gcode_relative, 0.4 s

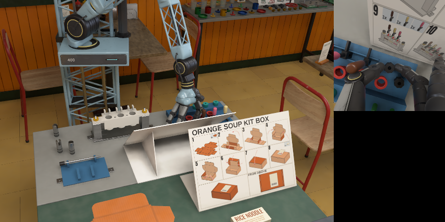R 475 525 830, 22 14 -97, 50 -87 -1, 24, tips 0 -24 176, 30 119 162, 0 23 178, -30 124 158. Base. Camera 1815 248 1786, -83 10 -55, 9 99 3

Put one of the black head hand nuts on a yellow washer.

G91 G1 X0.2 Y-1.1 Z17.9 A0.0 B0.0 C0.0 S7.6
M100 (thumb) 0.0 4.4 -1.7
M100 (index) 0.0 -13.4 8.6
M100 (middle) 0.0 -5.1 -3.0
M100 (ring) 0.0 -10.6 8.7
